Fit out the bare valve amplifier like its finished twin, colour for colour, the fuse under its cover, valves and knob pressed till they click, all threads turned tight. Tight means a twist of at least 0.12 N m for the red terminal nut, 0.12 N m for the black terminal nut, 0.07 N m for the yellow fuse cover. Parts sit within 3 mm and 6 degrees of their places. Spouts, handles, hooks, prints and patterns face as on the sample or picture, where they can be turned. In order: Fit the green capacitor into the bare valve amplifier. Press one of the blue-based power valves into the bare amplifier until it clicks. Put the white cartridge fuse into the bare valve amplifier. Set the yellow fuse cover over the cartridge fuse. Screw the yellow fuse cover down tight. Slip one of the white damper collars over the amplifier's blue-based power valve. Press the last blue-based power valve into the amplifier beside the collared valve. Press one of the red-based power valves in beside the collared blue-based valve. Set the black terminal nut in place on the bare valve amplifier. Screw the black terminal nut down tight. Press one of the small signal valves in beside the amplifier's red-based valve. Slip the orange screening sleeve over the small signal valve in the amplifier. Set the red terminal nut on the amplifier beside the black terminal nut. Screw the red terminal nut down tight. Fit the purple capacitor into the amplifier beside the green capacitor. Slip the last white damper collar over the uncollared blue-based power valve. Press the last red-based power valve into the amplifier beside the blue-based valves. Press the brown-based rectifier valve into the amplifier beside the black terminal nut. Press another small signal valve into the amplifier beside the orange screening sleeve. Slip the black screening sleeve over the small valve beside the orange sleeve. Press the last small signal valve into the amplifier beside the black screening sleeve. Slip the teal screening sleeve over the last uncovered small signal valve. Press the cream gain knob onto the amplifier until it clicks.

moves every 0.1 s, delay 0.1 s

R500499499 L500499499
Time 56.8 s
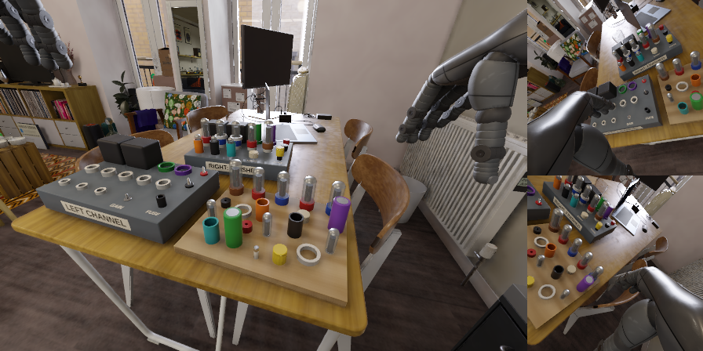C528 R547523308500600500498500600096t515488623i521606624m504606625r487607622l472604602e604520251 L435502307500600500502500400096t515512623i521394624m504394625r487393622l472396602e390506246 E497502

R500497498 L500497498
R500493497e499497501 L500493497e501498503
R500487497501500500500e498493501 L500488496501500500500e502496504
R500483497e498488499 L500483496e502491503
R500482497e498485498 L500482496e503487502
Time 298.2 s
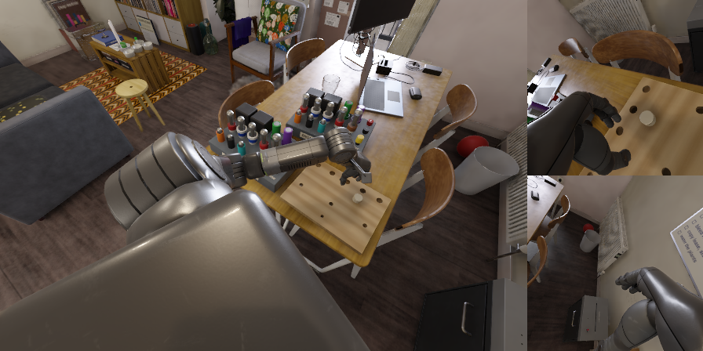C554 R642531255500600500586500551096t515488623i521606624m504606625r487607622l472604602e601523178 L571651348499600499407499463042t515482625i523424625m506425625r490460566l479461559e471616333 E558554

L521528490
L510522495
L503514498
hold
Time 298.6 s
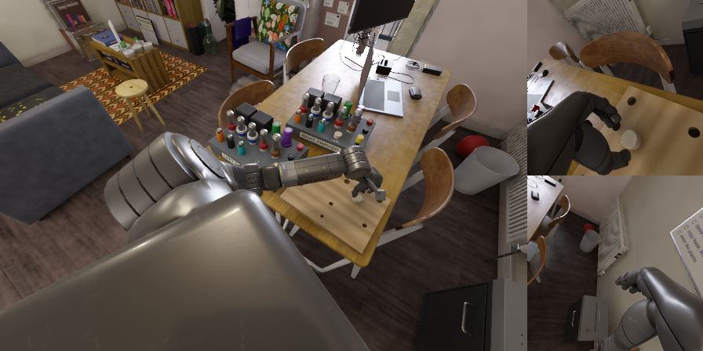C554 R641531254500600500586500551096t515488623i521606624m504606625r487607622l472604602e601523178 L581662343500600500407500465042t515482625i523424625m506425625r490460566l479461559e480619327 E558554

hold
hold
hold
hold
L497499501
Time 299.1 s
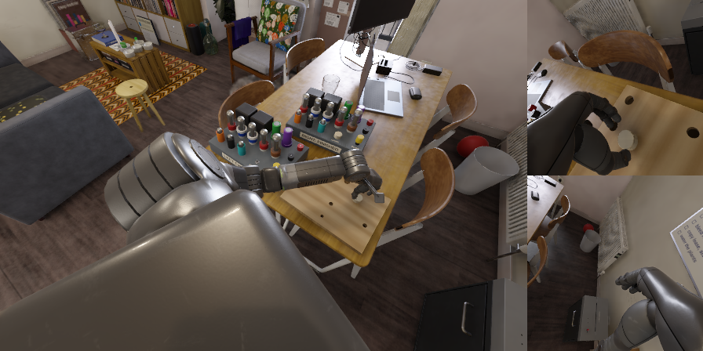C554 R641531254500600500586500551096t515488623i521606624m504606625r487607622l472604602e601523177 L581664343500600500407500464042t515482625i523424625m506425625r490460566l479461559e480619327 E558554

hold
hold
hold
hold
L499504500
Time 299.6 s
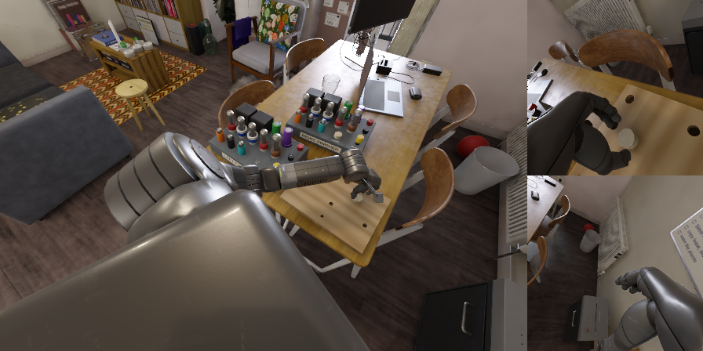C554 R641531255500600500586500551096t515488623i521606624m504606625r487607622l472604602e601523177 L580664343500600500407500464042t515482625i523424625m506425625r490460566l479461559e479619327 E558554

L499509499
L499514499
L500514499t500497500i500503500m500503500
L500510500t500491500i500508500m500509500
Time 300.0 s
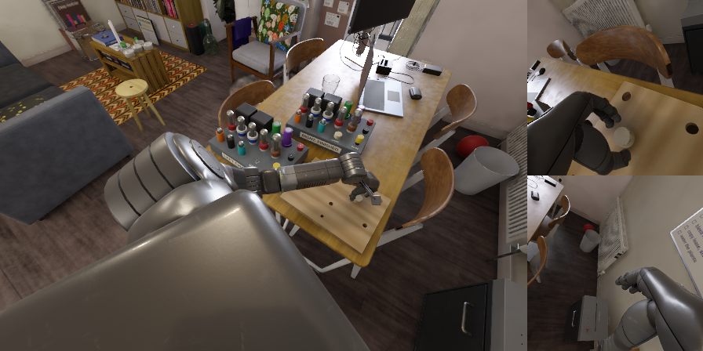C554 R641531255500600500586500551096t515488623i521606624m504606625r487607622l472604602e601523178 L580668343500600500407500464042t515481625i523424625m506425625r490460566l479461559e479620326 E558554

L499506500t500489500i500512500m500511500
L499502500t500490498i500505499m500505498r500500499
L499501499t502476492i499510497m500510495r500500497l500500498
Lt504463484i498516494m499516492
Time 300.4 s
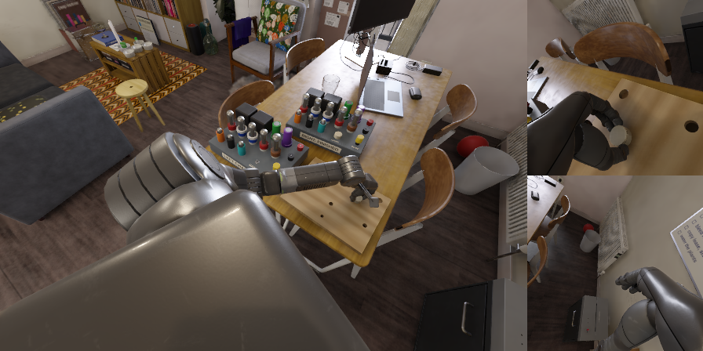C554 R641531255500600500586500551096t515488623i521606624m504606625r487607622l472604602e601523178 L580670343500600500407500464026t515473624i524432625m506433625r490460566l479461559e480620325 E558554

Lt504463484i498519494m499518493r500500497l500500497
Lt504463483i497521493m499519492r500500497
L498498501l501499498
L493490502500501500500t504465484i497519494m500518493r500500497l501499498
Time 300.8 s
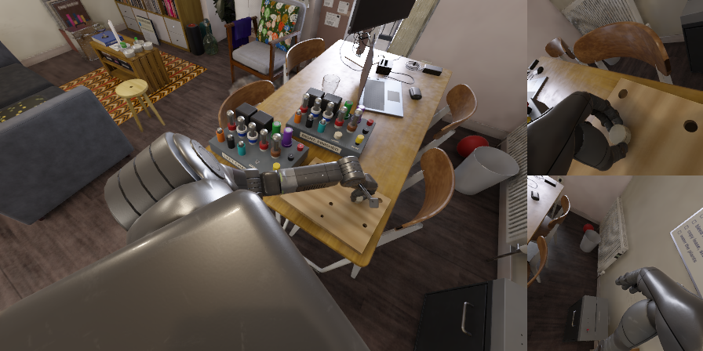C554 R642531255500600500586500551096t515488623i521606624m504606625r487607622l472604602e601523178 L580671343500600500407500464023t515471624i523433625m506434624r491460562l479460556e480620325 E558554

L486482505500502500500t503468486i498518494m500516494l500499498
L472474510500503500500t503470487i499517495m500515494r500500497l500500498
L460472515500503500500t503471488i499516495l500500498
L451471518500503500500t502473489m500514494r499499498l500499498
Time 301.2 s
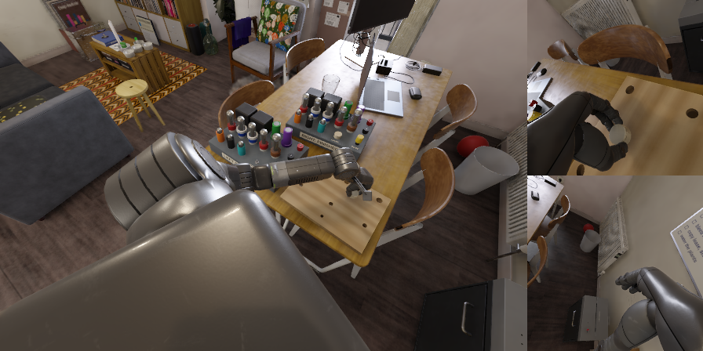C554 R641531255500600500586500551096t515488623i521606624m504606625r487607622l472604602e600523178 L573663346500600501406500467023t516471624i524432625m506433625r491460558l479460553e474619328 E558554

L449472519499503500500t502474490i497515496m499514495
L448473519i497514496m499513495l500499499
L449473519t502475491r500499499
L448474519
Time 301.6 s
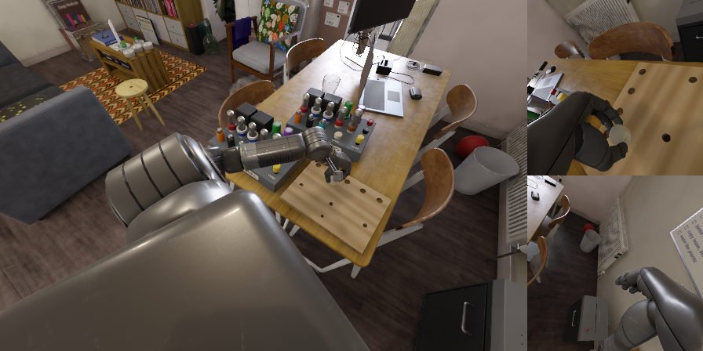C554 R642531255500600500586500551096t515488623i521606624m504606625r487607622l472604602e601523177 L553653354500600500405500470023t515471624i523432625m506433625r490459557l478458552e455611337 E558554

L448474520t502476491r500498499
L448475519500499501500i499514496
L449474518500497501500
L449474518500496500500e455454500
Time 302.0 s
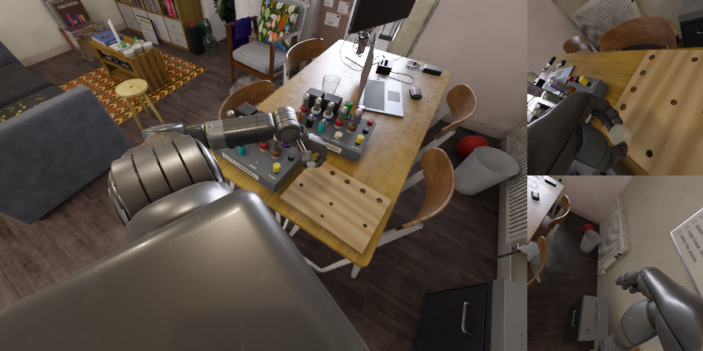C554 R642531255500600500586500551096t515488623i521606624m504606625r487607622l472604602e601523177 L532642363500600500405500469023t515471624i524432625m506433625r490457556l478458551e435596342 E558554

L450474518500496500500e459466490
L449475518500495501500e464486478
L449476519500493501500e469501470
L446485520500491501500e472509465
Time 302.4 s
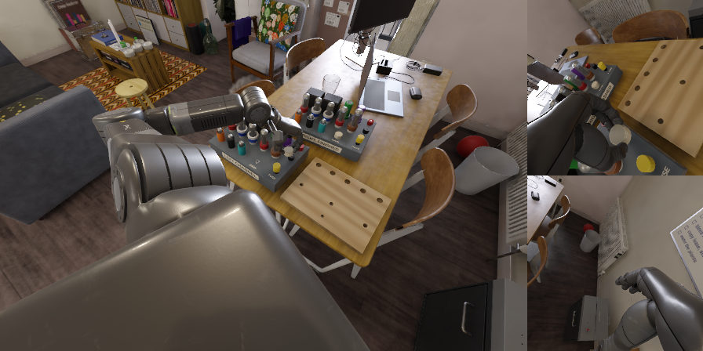C554 R642531255500600500586500551096t515488623i521606624m504606625r487607622l472604602e601523177 L513632371500600500407501463023t515471624i524432625m506433625r490457556l478458551e418583339 E558554

L445497520500491501500
L452518517499491501500
L462536514499492501500
L477545509500495501500
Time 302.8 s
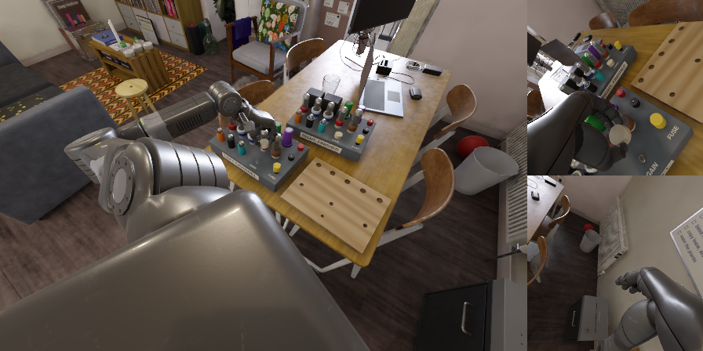C554 R642531255500600500586500551096t515488623i521606624m504606625r487607622l472604602e601523178 L493634379500600500412500452023t515471624i524432625m506433625r490457556l478458551e408587326 E558554

L487545504
L496535501501499500500
L498525500
L500514499
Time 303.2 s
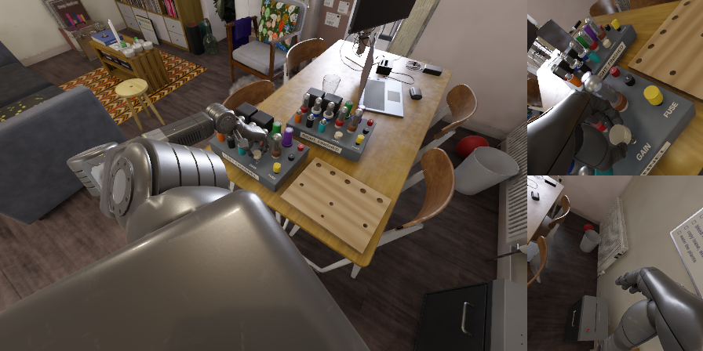C554 R642531255500600500586500551096t515488623i521606624m504606625r487607622l472604602e601523177 L488650381500600500414500449023t515471624i524432625m506433625r490457556l478458551e408592321 E558554

L501506499
hold
hold
L500499499
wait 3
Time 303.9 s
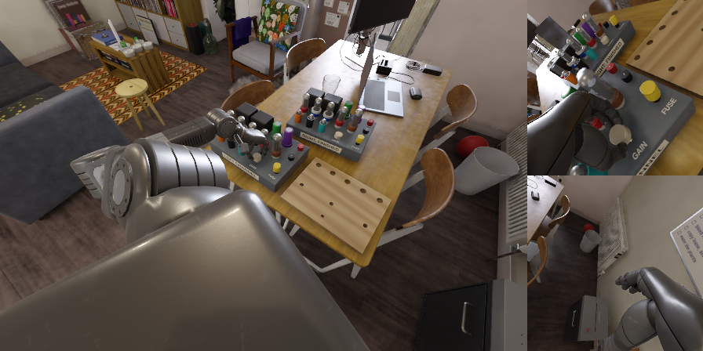C554 R642531255500600500586500551096t515488623i521606624m504606625r487607622l472604602e601523178 L488653381500600500414500449023t515471624i524432625m506433625r490457556l478458551e408593320 E558554

hold
L502499499
Li497515495
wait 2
L500501499501500500500t503474490
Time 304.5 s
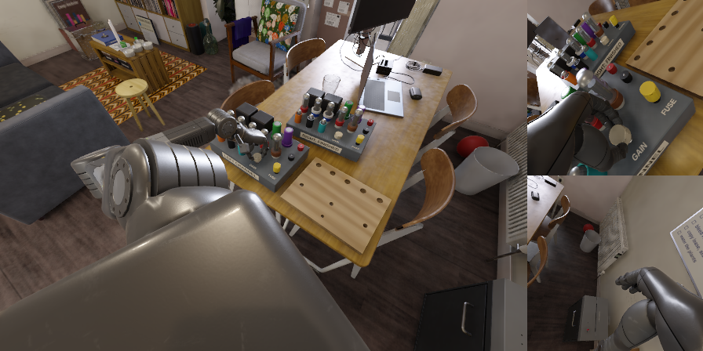C554 R642531255500600500586500551096t515488623i521606624m504606625r487607622l472604602e601523178 L488653381500600500414500449023t515472624i523433625m506434625r490457556l478458551e408594320 E558554

L500503498502500500500t504468487i498517494m500515494
L501506498502500500500t504463484i498520493m500517493
L501506499t504463483i498521493m500518493
L500506500t504462483
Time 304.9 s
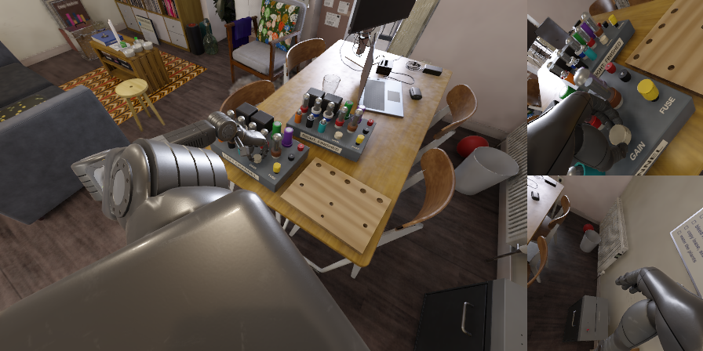C554 R642531255500600500586500551096t515488623i521606624m504606625r487607622l472604602e601523178 L488655381500600502414501449023t515471624i524433625m507434625r490457556l478458551e408594319 E558554

L500505500m499518492
L500506499
L500507498
L499508498
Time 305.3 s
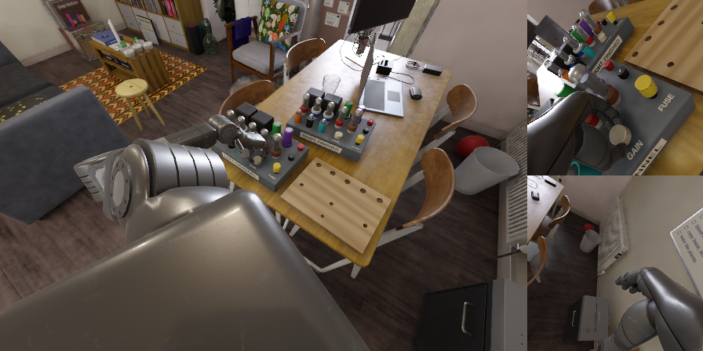C554 R642531255500600500586500551096t515488623i521606624m504606625r487607622l472604602e601523177 L488658381500600502414501449022t514471624i525434625m507434625r490457556l478458551e409595319 E558554

L498511497t507462482
L498515497
L498518497t506462482i497518494m498518492
hold
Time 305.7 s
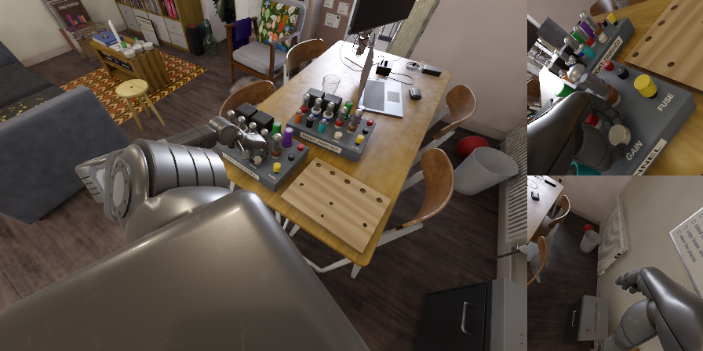C554 R642531255500600500586500551096t515488623i521606624m504606625r487607622l472604602e601523179 L489658382501600504414503449022t514471624i525434625m507434624r490457556l478458551e409596320 E558554

hold
L497516497
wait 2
L499509498499500501500t503479494i498509498m500509497
L500502499500500500500t500499500i500501500m500501500
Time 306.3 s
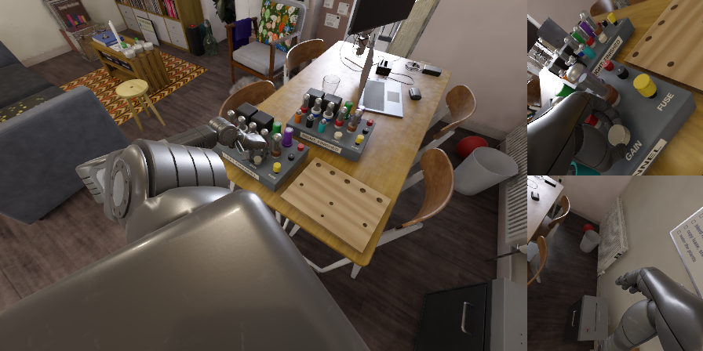C554 R642531255500600500586500551096t515488623i521606624m504606625r487607622l472604602e602523179 L489659382501600504414503449022t513471623i524434625m506434624r490457556l478458551e410596320 E558554

L500501499t500501500i500499500m500499500
L500501499t500501500i500499500m500499500
L500500499t500501500i500498500m500498500
L500497499t500502500i500497500m500498500
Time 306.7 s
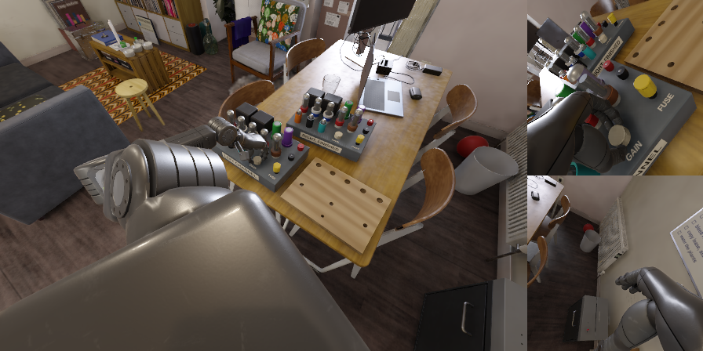C554 R642530255500600500586500551096t515488623i521606624m504606625r487607622l472604602e601523177 L489658381501600504414503449027t513474624i524432625m506432624r490457556l478458551e409596318 E558554

L500488499t501508500i500492500m500492500r500500503l500502502
L501477500t502505500i500496500m500496500l501502503
L501462500t502508500i500492500m500492500r500501503l501502503
L501452498t501510500i499489500m500489500r500502506l500501505
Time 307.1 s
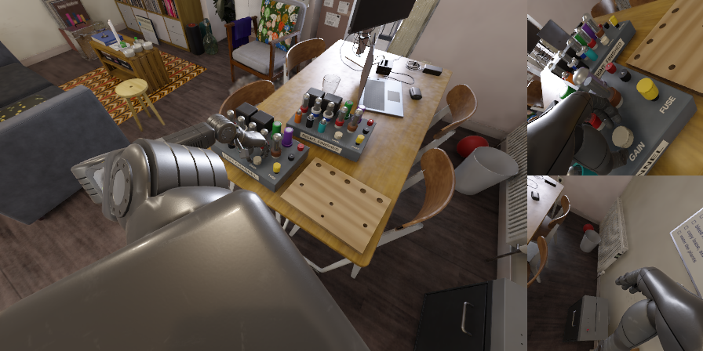C554 R642530255500600500586500551096t515488623i521606624m504606625r487607622l472604602e601523178 L488654381502600504414503449039t514480624i524426625m506426624r490457558l478460553e408595318 E558554

L506448492t500515501i499484501m500484501r500501504
L513453484t500514500i500487500m500486500r500499503l500500503
L524470473i500493500m500493500r500500502l501500502
L532490464499500501500m500498500r500501503
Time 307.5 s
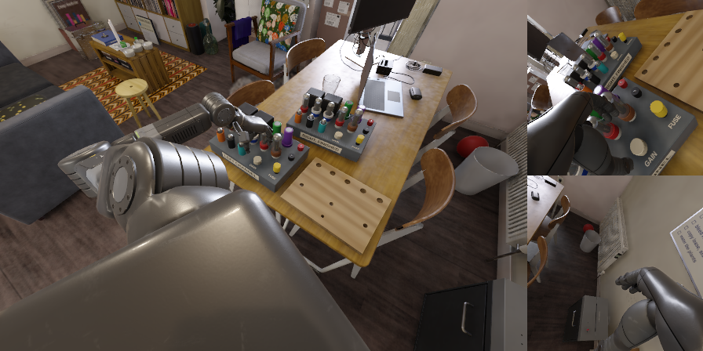C554 R642530255500600500586500551096t515488623i521606624m504606625r487607622l472604602e601523178 L491635378502600504414504449069t514494625i524410626m506410625r490459563l478461558e406590319 E558554

L537504458
L538510457499500500500
L537512457499500500500
L536512458
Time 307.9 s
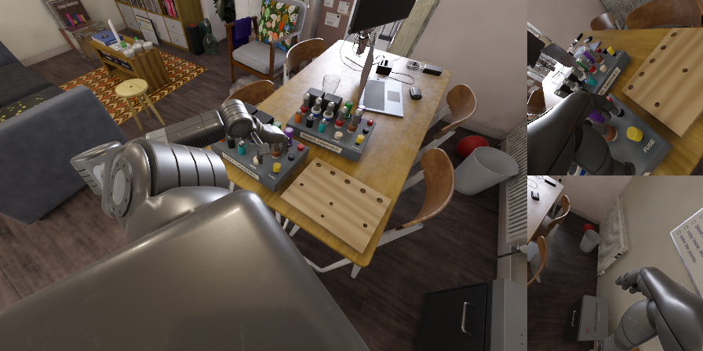C554 R642531255500600500586500551096t515488623i521606624m504606625r487607622l472604602e601523178 L504635362501600503414502449075t515498624i524408626m506408625r490460566l479461559e409593322 E558554

L537512458499500500500
L537512457
L536512457498500500500
L536512458
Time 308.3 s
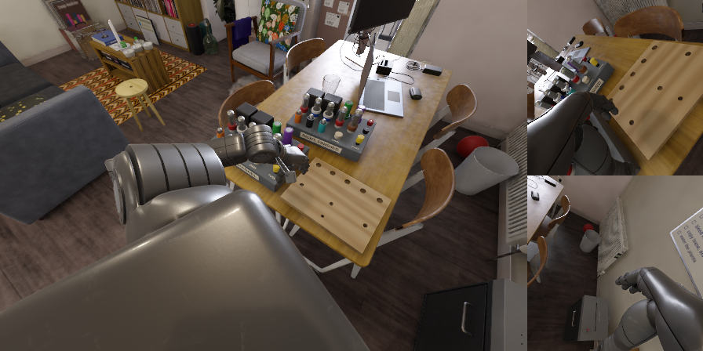C554 R642531255500600500586500551096t515488623i521606624m504606625r487607622l472604602e601523178 L518640345500600502414501449075t515498624i524408626m506408625r490460566l479461559e419603324 E558554

L537512458
L535512458
L531513463499500500500
L525513470
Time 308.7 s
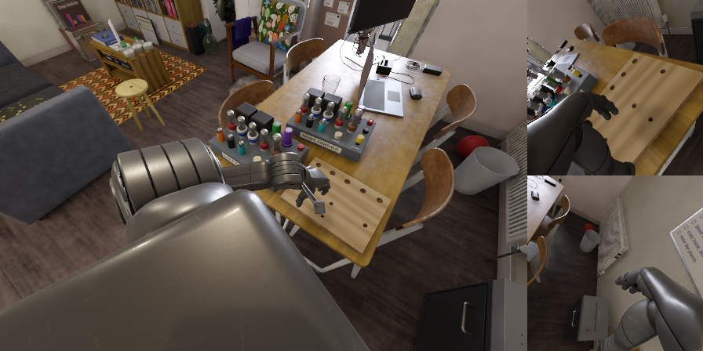C554 R642531255500600500586500551096t515488623i521606624m504606625r487607622l472604602e601523178 L532645328500600501414501449075t515498624i524408626m506408625r490460566l479461559e435617320 E558554

L515513482
L506512491
L500508498
hold
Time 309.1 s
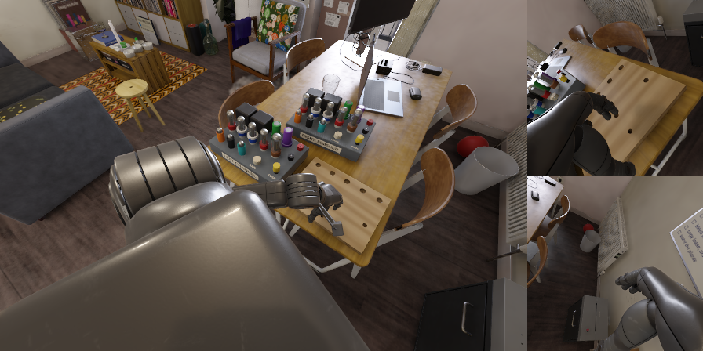C554 R642531255500600500586500551096t515488623i521606624m504606625r487607622l472604602e601523178 L539650319500600501414500449075t515498624i524408626m506408625r490460566l479461559e442623314 E558554

hold
hold
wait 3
L499500501
hold
